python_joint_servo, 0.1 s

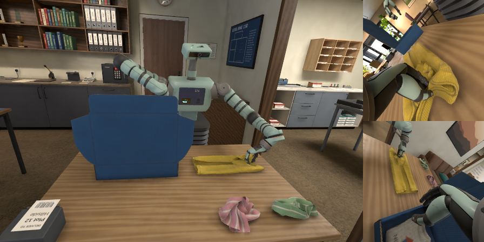R joints 133 80 -127 140 -126 39 -126, 403 -155 202, 0 1 -100, 82 58 1, 32, tips 13 17 104, 18 62 105, 4 62 105. L joints 41 47 -20 71 125 -104 -47, 518 285 16, 0 -7 -100, 0 100 -7, 9, tips 13 -25 105, 18 -46 105, 4 -47 105. Torso joints 228. Base. Camera 1314 -241 566, -93 14 -35, 13 99 5
right.servo_j([2.329, 1.404, -2.215, 2.438, -2.207, 0.685, -2.207])
right.gripper.move(0.032)
right.move_thumb(0.013, 0.017, 0.104)
right.move_index(0.018, 0.062, 0.105)
right.move_middle(0.004, 0.062, 0.105)
left.servo_j([0.723, 0.814, -0.347, 1.235, 2.178, -1.807, -0.815])
left.gripper.move(0.009)
left.move_thumb(0.013, -0.025, 0.105)
left.move_index(0.018, -0.046, 0.105)
left.move_middle(0.004, -0.047, 0.105)
torso.move(0.228)
base.move(0.000, 0.000, 0.000)

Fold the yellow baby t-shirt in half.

right.servo_j([2.330, 1.402, -2.214, 2.436, -2.205, 0.685, -2.207])
right.move_thumb(0.013, 0.017, 0.105)
left.servo_j([0.723, 0.809, -0.350, 1.230, 2.172, -1.805, -0.819])
left.gripper.move(0.000)
left.move_thumb(0.013, -0.031, 0.105)
left.move_index(0.018, -0.042, 0.105)
left.move_middle(0.004, -0.043, 0.105)
